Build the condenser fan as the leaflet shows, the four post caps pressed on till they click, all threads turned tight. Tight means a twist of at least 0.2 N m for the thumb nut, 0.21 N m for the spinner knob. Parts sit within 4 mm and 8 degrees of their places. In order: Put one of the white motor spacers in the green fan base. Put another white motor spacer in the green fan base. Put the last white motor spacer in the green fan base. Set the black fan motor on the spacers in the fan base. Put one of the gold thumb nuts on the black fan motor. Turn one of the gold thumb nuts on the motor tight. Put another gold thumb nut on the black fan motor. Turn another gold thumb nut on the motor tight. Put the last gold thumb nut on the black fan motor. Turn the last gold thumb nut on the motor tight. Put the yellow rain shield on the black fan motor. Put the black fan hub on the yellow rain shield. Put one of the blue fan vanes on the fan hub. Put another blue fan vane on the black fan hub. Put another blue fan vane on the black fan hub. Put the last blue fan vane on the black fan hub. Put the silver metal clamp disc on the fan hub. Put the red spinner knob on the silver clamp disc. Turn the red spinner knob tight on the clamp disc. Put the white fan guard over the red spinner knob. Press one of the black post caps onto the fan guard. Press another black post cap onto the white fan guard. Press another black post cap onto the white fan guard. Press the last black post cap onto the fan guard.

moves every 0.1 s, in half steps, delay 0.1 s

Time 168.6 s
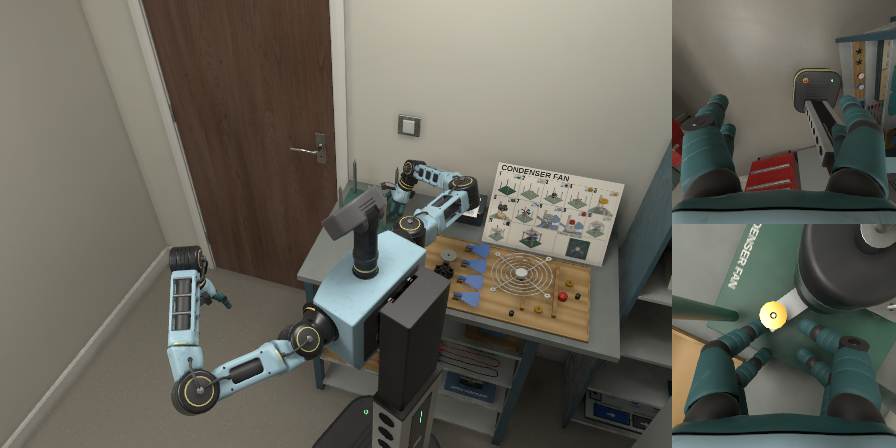C543 R538854641459591496490500599032t518474632i519523631m481522631r481478631e592779579 L401784468500600500565500576112t519566631i519434631m481434631r481566631e411765401

R514498486t500504499
R532498496t500503499
R535498510t500501500
R526498521
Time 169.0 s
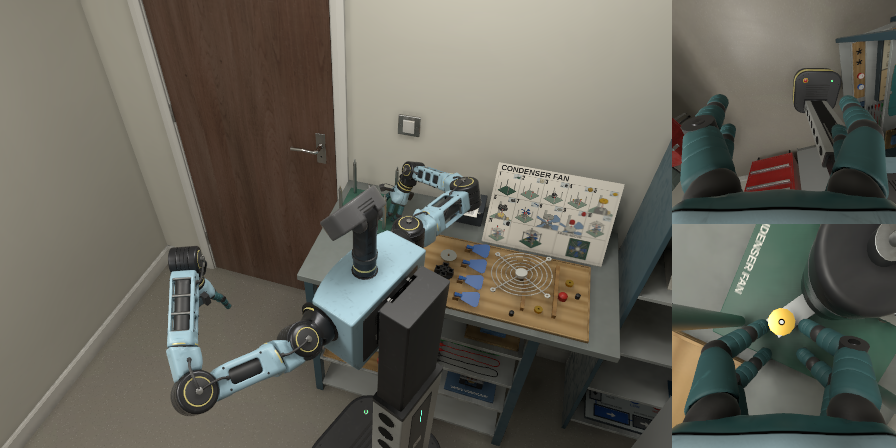C543 R540853640459591496490500599028t518478631i519523631m481522631r481478631e594779577 L401785468500600500565500576112t519566631i519434631m481434631r481566631e411765401

R502498516
R483500506
R467498495
R466498488
